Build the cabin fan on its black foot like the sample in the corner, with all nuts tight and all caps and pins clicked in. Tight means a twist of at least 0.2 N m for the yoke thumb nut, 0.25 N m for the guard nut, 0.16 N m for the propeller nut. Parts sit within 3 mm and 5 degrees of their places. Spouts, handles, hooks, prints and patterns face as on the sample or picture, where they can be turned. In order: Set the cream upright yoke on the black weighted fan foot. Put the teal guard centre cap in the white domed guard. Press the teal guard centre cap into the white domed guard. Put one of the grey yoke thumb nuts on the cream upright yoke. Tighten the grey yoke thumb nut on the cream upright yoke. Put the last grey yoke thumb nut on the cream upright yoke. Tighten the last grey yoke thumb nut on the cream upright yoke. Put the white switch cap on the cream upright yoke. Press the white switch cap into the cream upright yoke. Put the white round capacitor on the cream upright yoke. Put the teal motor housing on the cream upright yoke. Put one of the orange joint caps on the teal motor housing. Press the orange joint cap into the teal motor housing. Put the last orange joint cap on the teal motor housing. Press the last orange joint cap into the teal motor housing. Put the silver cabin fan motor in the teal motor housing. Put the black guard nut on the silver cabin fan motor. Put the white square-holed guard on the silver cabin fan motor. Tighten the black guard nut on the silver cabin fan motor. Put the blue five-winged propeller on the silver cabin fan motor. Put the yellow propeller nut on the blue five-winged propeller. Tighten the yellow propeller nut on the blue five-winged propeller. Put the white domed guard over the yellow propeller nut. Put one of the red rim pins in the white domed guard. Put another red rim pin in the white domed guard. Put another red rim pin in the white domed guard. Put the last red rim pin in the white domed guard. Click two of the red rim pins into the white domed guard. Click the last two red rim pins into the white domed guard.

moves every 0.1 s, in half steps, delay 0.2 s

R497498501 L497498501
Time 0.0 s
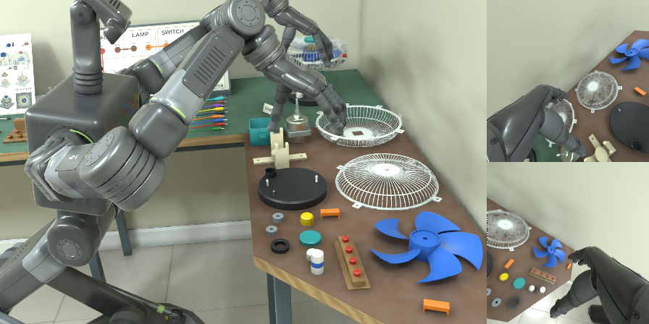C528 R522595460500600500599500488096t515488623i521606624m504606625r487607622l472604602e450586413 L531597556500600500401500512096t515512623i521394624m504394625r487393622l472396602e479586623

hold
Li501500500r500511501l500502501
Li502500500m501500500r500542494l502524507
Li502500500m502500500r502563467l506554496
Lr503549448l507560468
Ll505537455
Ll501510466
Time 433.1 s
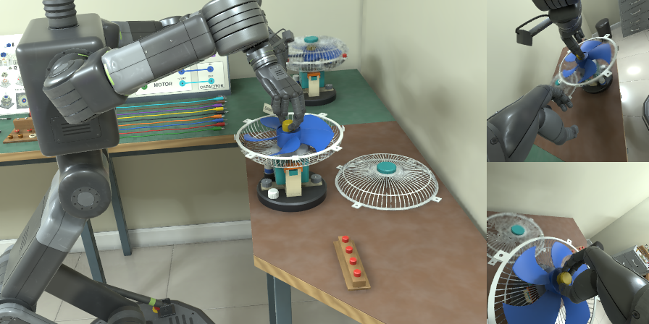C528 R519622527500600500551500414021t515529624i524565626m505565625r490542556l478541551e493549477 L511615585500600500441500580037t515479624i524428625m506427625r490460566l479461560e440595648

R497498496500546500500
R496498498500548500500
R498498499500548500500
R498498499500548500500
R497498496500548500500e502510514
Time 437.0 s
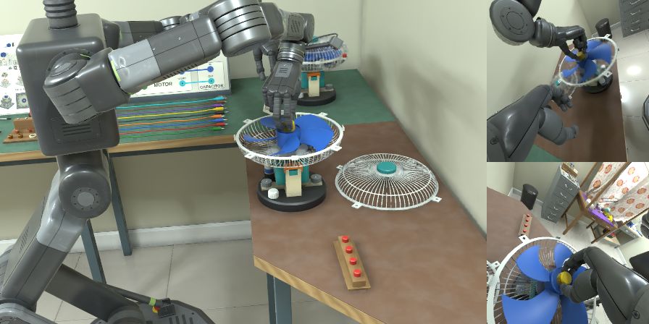C528 R519622527500600499454499411020t513529624i525563625m506565625r490543556l478541551e495555486 L511615585500600500441500580037t515479624i524428625m506427625r490460566l479461560e440595648

hold
R496498498
Rt512528489i496485494
hold
R497498496500494500500t506515496i498492498m500493497
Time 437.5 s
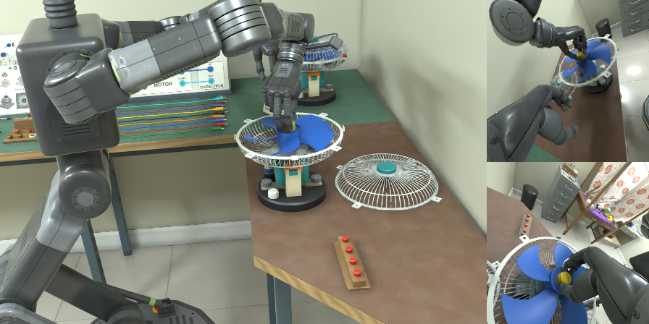C528 R519622527500600499455499411020t513529624i525563625m506565625r490543556l478541551e495555486 L511615585500600500441500580037t515479624i524428625m506427625r490460566l479461560e440595648

R497498496502482501500t499500500i501500500m500500501
R496498498502480501500t499499500i501501500m500501500
R496498498502488501500t499499500i500501500m500502500
Rt499499500i499502500m500502500
Rt500498500i500502500m500503500
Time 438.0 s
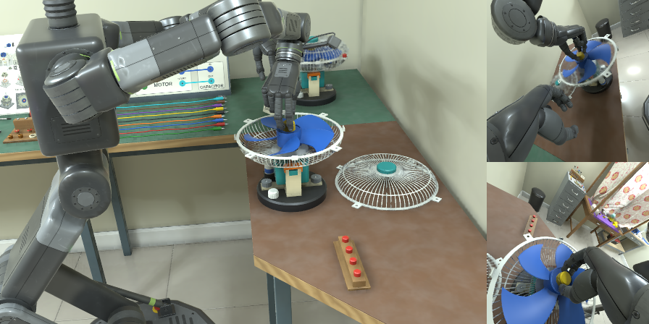C528 R519622527500600500465500406024t514527625i526565625m506566626r490543556l478541551e494554485 L511615585500600500441500580037t515479624i524428625m506427625r490460566l479461560e440595648

Rt501494500i499507500m500506500r500499502l500499501
Ri499506500r500498506l501498505
R499498497t501497500i499504500r500499505l500499504
R502498496m501501500
R502500496r500500502l500500502
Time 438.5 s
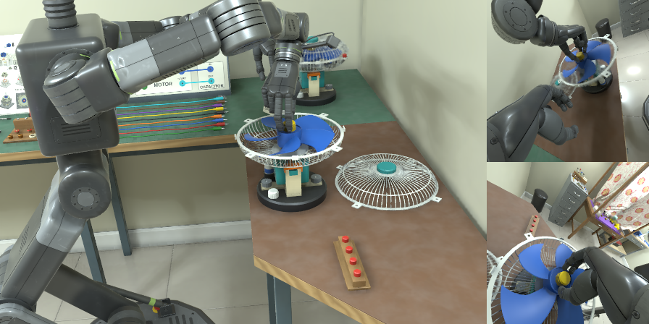C528 R519622527499600500465500406036t514521625i524572626m506572626r490541560l478540554e494554485 L511615585500600500441500580037t515479624i524428625m506427625r490460566l479461560e440595648

Rr500500502
Rr500500502
Rr500500502l500500502
Rr500500502
R499496497t501499500i500501500m500501500
R499486497r500499501l501500501
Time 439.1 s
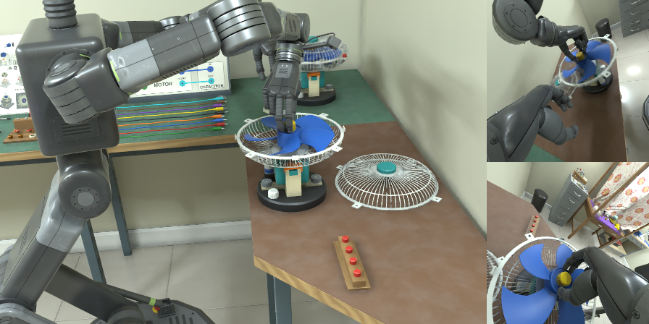C528 R519623526499600500465500406037t514521625i524573626m507573626r490541565l478540558e495554485 L511615585500600500441500580037t515479624i524428625m506427625r490460566l479461560e440595648

R499476497r500499501
R505470498l501499501
R513468500
R519474502
R520482500
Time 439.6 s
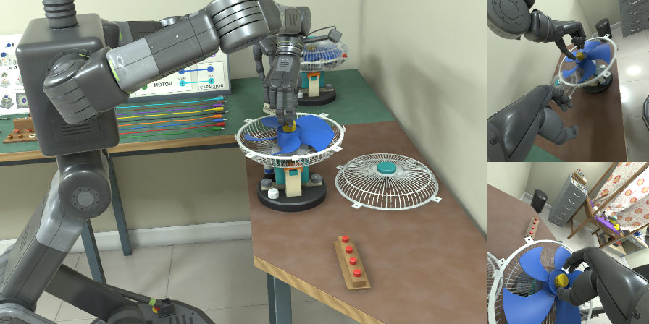C528 R521617526499600500465500406039t515520625i524573626m507573626r490540566l479539560e494552485 L511615585500600500441500580037t515479624i524428625m506427625r490460566l479461560e440595648

R512490499
hold
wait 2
Ri499502500
Rt500492501i498510502m499491495
Rt499481501i495521501m498475477
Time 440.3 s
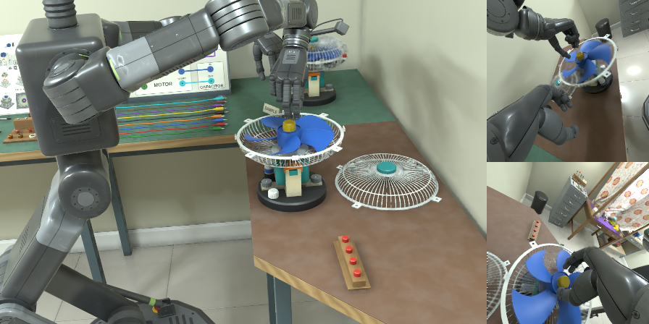C528 R524615527499600500465500406039t515520625i524574626m507573626r490540566l479539560e494552486 L511615585500600500441500580037t515479624i524428625m506427625r490460566l479461560e440595648

Rt500473499i495526498m499474462
Rt500476497i494520496m503483460
Rm502494477
Ri497504499m500499489
Rm500500495
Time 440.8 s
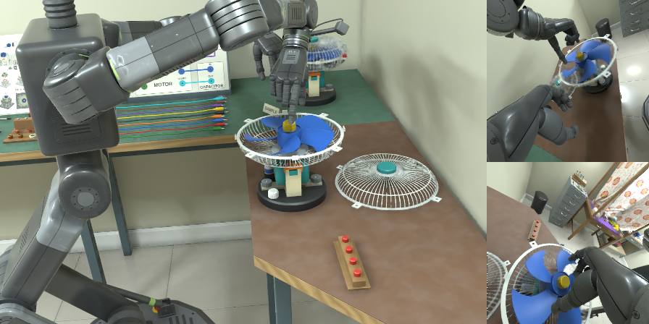C528 R524615527499600500465500406069t515489623i516604624m506544580r490540566l479539560e494552486 L511615585500600500441500580037t515479624i524428625m506427625r490460566l479461560e440595648

hold
hold
R509496500501492498500t500510502i500495502
R521494501501480498500i500490502
R543492503500462500500t500508501i500490501
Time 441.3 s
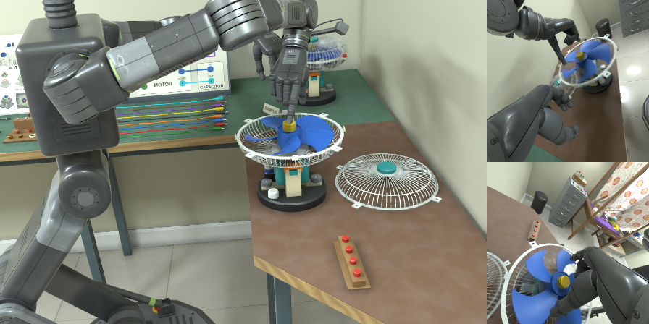C528 R525615527500600500467500406069t515490623i515604624m506544575r490540566l479539560e494552487 L511615585500600500441500580037t515479624i524428625m506427625r490460566l479461560e440595648

R562490505500446500500t500504500i500495500
R579492506500434500500t500502500i500499500
R588496506501428498500t500512501i500489501m500500498r500500498l500501498
R592504506501424498500t500502500i500497500m500500499r500501500l500500499
R594512507501420498500t500511500i500488500m500500498r500500498l500500499e504508497
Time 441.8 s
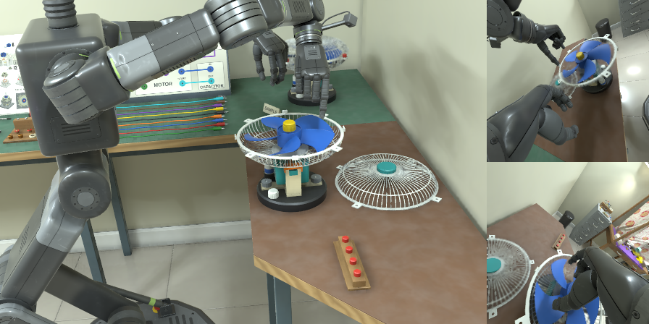C528 R542613528499600500515501401051t515501625i515592626m506544574r490540566l479539559e493552490 L511615585500600500441500580037t515479624i524428625m506427625r490460566l479461560e440595648

R592522506501420498500t500495499i500506499m500500501r500500501l500500501
R588532506501422498500e512534475
R580544505502422496500e518544467
R573556504502422496500
R563568503501420498500
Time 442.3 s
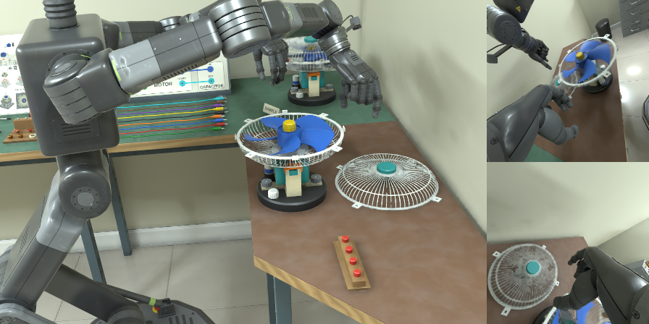C528 R565620530499600500576501435053t515501624i515593625m506544574r490540566l478539559e496558486 L511615585500600500441500580037t515479624i524428625m506427625r490460566l479461560e440595648

R551578504503420499500
R539584503503422499500
R529588500504424497500
R518584500504428497500
R509576500503436499500
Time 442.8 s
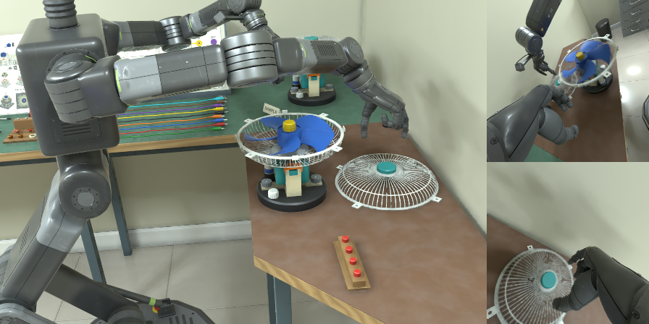C528 R578641530499600499600501499054t515500624i515594625m506544574r490540566l478539559e498572477 L511615585500600500441500580037t515479624i524428625m506427625r490460566l479461560e440595648

R503554499503454499500
R500534500501472498500
R498514499501486498500
hold
hold
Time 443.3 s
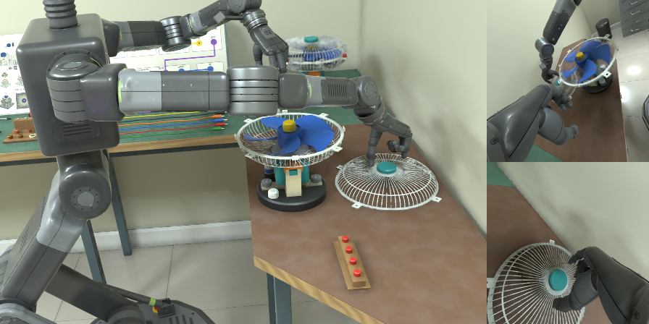C528 R580654531500600499593500536054t515500624i515594625m506544574r490540566l478539560e498583474 L511615585500600500441500580037t515479624i524428625m506427625r490460566l479461560e440595648

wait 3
R496496500
hold
R497496501
hold
hold
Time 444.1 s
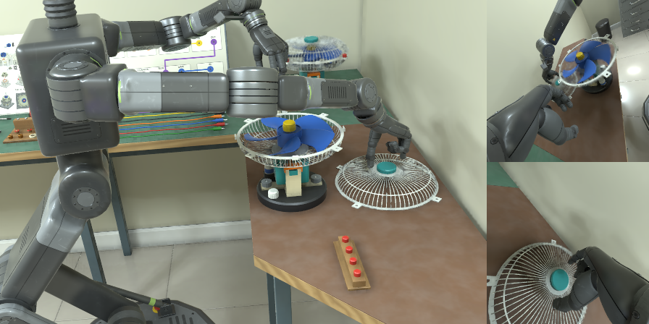C528 R580654531500600500593500536054t515500624i515594625m506544574r490540566l478539560e498583474 L511615585500600500441500580037t515479624i524428625m506427625r490460566l479461560e440595648

hold
R496500498t500506500i500494500
R496502498
R498504499t500505500i500494500
R497506501t500505500i500494500
R497506501t500505500i500494500
